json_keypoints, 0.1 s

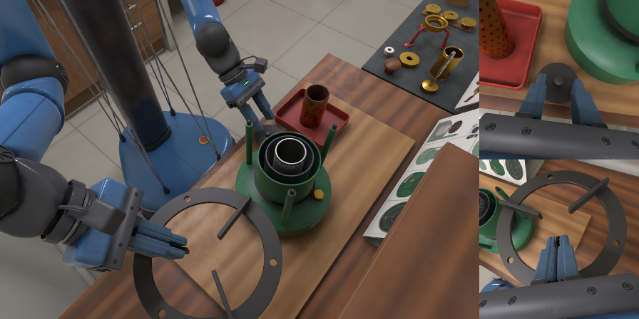R 641 -342 270, 56 37 -74, 56 -83 0, 6. L 511 31 69, 68 -1 -73, -1 -100 0, 36. Base. Camera 786 -357 681, -35 37 -86, 76 65 -3
{"right": {"points": [573.8, -386.6, 359.4, 633.3, -331.2, 270.2, 647.7, -352.5, 270.3]}, "left": {"points": [429.4, 31.7, 156.6, 510.6, 3.0, 68.5, 511.1, 59.1, 68.5]}, "base": [0.0, 0.0, 0.000]}

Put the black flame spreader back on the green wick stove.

{"right": {"points": [573.2, -386.7, 360.2, 634.8, -333.3, 271.6, 646.0, -349.9, 271.6]}, "left": {"points": [445.2, 31.1, 139.5, 526.5, 3.1, 51.3, 526.9, 58.5, 51.6]}, "base": [0.1, 0.0, 0.000]}
